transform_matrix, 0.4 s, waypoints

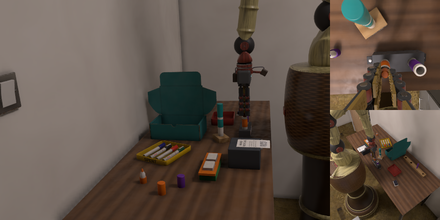R 363 6 127, 0 0 -100, -6 -100 0, 13. Base. Camera 354 1453 531, 23 -94 -26, -97 -22 -7
matrix: 0.998 -0.061 0.005 0.363 -0.061 -0.998 -0.003 0.006 0.005 0.003 -1.000 0.127; gripper: 0.013
base: 0.000 0.000 0.000

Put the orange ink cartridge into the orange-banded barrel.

matrix: 0.998 -0.061 0.005 0.363 -0.061 -0.998 -0.004 0.005 0.005 0.004 -1.000 0.126; gripper: 0.024
